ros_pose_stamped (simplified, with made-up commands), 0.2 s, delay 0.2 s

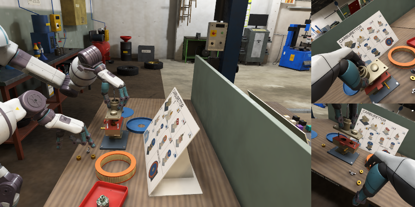R 582 -154 73, 2 19 -98, 100 5 3, 81, tips 22 -11 152, 22 126 154, 9 54 93. L 719 27 183, 2 -7 -100, -98 20 -4, 30, tips 22 -32 153, 33 -83 154, 9 -82 154. Base. Camera 867 -919 578, 5 93 -38, 100 -4 3
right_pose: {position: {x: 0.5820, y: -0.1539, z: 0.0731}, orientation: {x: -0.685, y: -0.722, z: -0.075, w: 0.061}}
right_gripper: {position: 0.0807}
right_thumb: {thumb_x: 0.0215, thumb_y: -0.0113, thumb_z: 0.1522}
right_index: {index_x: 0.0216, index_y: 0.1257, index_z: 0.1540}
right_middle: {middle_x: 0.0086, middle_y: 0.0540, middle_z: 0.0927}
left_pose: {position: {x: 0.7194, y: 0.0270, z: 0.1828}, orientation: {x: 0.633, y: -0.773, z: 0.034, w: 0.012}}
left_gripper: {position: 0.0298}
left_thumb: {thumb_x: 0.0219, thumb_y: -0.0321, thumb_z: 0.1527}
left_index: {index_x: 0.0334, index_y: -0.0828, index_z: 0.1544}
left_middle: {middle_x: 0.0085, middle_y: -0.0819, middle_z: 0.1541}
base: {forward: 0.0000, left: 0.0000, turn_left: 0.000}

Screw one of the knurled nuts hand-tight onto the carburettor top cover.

right_pose: {position: {x: 0.5833, y: -0.1549, z: 0.0670}, orientation: {x: -0.685, y: -0.722, z: -0.076, w: 0.061}}
right_gripper: {position: 0.0547}
right_thumb: {thumb_x: 0.0216, thumb_y: 0.0093, thumb_z: 0.1530}
right_index: {index_x: 0.0217, index_y: 0.1117, index_z: 0.1546}
right_middle: {middle_x: 0.0086, middle_y: 0.0541, middle_z: 0.0922}
left_pose: {position: {x: 0.7182, y: 0.0296, z: 0.1683}, orientation: {x: 0.630, y: -0.776, z: 0.035, w: 0.018}}
left_gripper: {position: 0.0153}
left_thumb: {thumb_x: 0.0248, thumb_y: -0.0661, thumb_z: 0.1409}
left_index: {index_x: 0.0316, index_y: -0.0654, index_z: 0.1492}
left_middle: {middle_x: 0.0079, middle_y: -0.0649, middle_z: 0.1472}
base: {forward: -0.0001, left: 0.0001, turn_left: 0.000}
